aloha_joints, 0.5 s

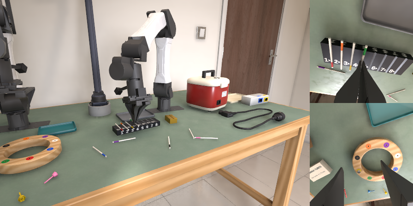R joints 13 -7 112 74 92 12, 253 -252 116, 2 -4 -100, -1 100 -4, 75. L joints 48 -2 125 49 101 57, 232 104 34, 23 3 -97, -17 99 -1, 3. Camera 844 -53 276, -90 35 -27, 36 93 0
[0.840, -0.026, 2.184, 0.848, 1.767, 0.998, 0.04, 0.232, -0.123, 1.957, 1.298, 1.613, 0.218, 1.00]

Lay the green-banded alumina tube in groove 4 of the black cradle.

[0.839, -0.023, 2.193, 0.836, 1.767, 0.997, 0.24, 0.232, -0.123, 1.957, 1.298, 1.613, 0.218, 1.00]
